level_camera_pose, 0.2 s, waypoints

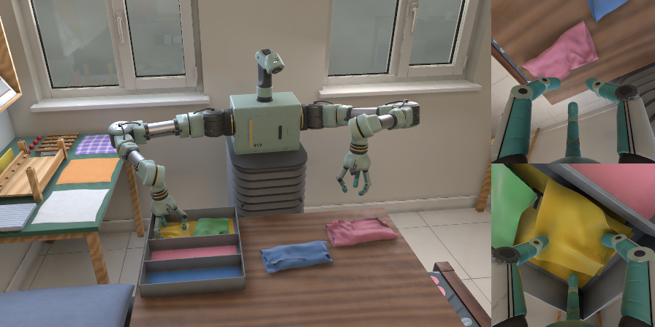R -300 947 1270, 15 99 1, -99 15 -9, 88, tips 0 -50 147, 48 28 147, -44 25 147. L 376 783 1281, 0 100 0, -99 0 -13, 46, tips 0 31 147, 27 -15 147, -27 -16 147. Base. Camera 973, -1 47 88, 100 2 0
R425737568515599501401515491088t500500500i500500500m500500500 L594696570500600500401500487046t500500500i500500500m500500500 B500500500

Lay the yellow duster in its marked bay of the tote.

R425736568515599502402515491086i497498500 Li499500500
